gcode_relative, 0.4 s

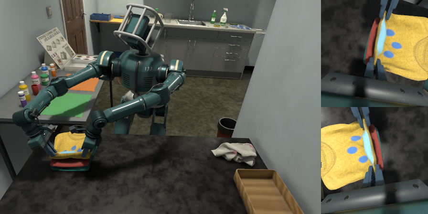R 596 -266 827, -8 37 -93, 97 24 1, 6. L 564 -133 824, 10 -37 -93, -97 -24 -1, 7. Base. Camera 1224 276 1540, -85 -10 -52, -16 98 8

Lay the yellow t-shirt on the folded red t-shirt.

T1 G91 G1 X12.7 Y3.0 Z-12.0 A0.0 B0.0 C0.0 S5.6
T2 G91 G1 X13.2 Y3.0 Z-11.8 A0.0 B0.0 C0.0 S5.7
